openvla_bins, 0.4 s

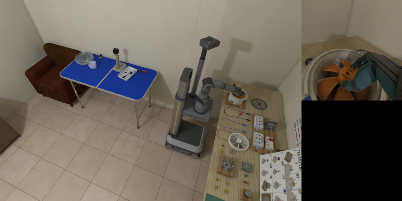R 907 -61 1816, 0 21 98, 100 1 0, 23, tips 13 14 104, 13 62 105, 5 37 52. Base. Camera 1421, 0 -66 -75

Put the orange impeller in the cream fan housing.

128 133 134 128 128 128 24 128 128 128 128 128 128 128 128 128 128 128 128
